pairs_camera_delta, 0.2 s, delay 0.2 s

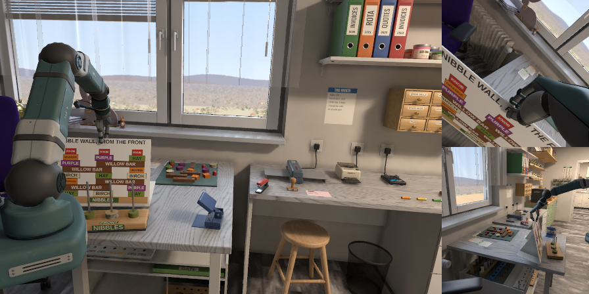R -526 -29 1246, -7 100 6, -7 -6 100, 0, tips 15 41 124, 25 52 125, 6 52 125. Base. Camera 1341, 4 -97 -23

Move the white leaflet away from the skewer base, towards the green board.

position x=+61 y=-7 z=+34 rotation rx=+0.0 ry=+3.2 rz=-0.5 grip=+1 thumb thumb_x=+4 thumb_y=+33 thumb_z=-18 index index_x=-5 index_y=-15 index_z=-7 middle middle_x=-2 middle_y=-18 middle_z=-10 | base forward=+0 left=+0 turn_left=+0.0
